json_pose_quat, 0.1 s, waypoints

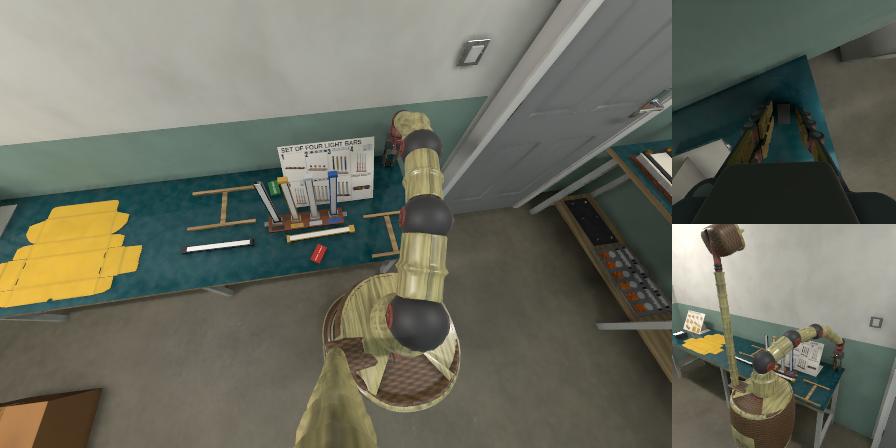R 819 -229 766, 4 -1 -100, -33 -94 0, 36. Base. Head -9 64. Camera 44 179 1722, 42 -6 -90, -15 -99 0
{"arm": {"position": [0.819, -0.229, 0.766], "rotation": [0.004, 0.985, -0.168, 0.022], "gripper": 0.036}, "base": [0.000, 0.000, 0.000], "head": [-0.151, 1.121]}

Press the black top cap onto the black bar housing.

{"arm": {"position": [0.818, -0.229, 0.766], "rotation": [0.005, 0.984, -0.175, 0.025], "gripper": 0.009}, "base": [0.000, -0.001, 0.000], "head": [-0.141, 1.122]}
